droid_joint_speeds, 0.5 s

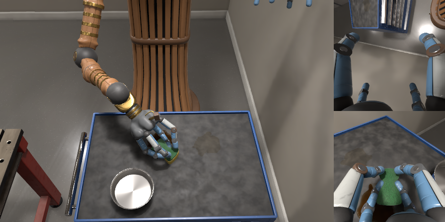R joints 30 35 -56 94 49 -63 114, 819 27 1000, 48 63 -61, 30 -77 -56, 44, tips 0 -32 179, 32 0 178, 0 32 179, -31 -1 179. L joints 10 116 77 147 -107 -109 -109, 270 522 1283, 56 -9 -83, -58 -75 -31, 195, tips 0 110 179, 110 0 179, 0 -110 179, -110 0 179. Torso joints 423. Camera 1364 8 1917, -62 2 -78, 2 100 0

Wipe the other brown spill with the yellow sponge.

[0.05, -0.20, -0.04, 0.28, -0.26, -0.11, 0.16, 0.85, 0.000, 0.000, 0.000, 0.000, 0.000, 0.000, 0.000, 0.000, 0.000, -0.001, 0.003, 0.001, 0.00, 0.00, 0.00, 0.00, 0.00, 0.00, 0.00, 0.00, 0.000, 0.000, 0.000, 0.000, 0.000, 0.000, 0.000, 0.000, 0.000, 0.000, 0.000, 0.000, 0.000]
